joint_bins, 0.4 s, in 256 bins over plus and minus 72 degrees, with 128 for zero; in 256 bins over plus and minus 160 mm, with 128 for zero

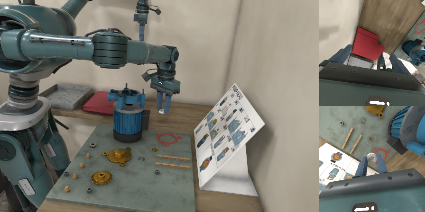R joints 94 24 -101 81 -85 82 17, 522 -105 190, 0 -1 -100, -64 77 -1, 27. L joints -25 129 31 92 125 -89 20, 440 373 396, 0 0 -100, 0 -100 0, 110. Torso joints 468. Base. Camera 394 -969 553, 12 92 -38, 99 -10 8

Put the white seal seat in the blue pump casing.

142 127 133 147 139 137 148 56 128 128 128 128 128 128 128 255 127 128 128 128
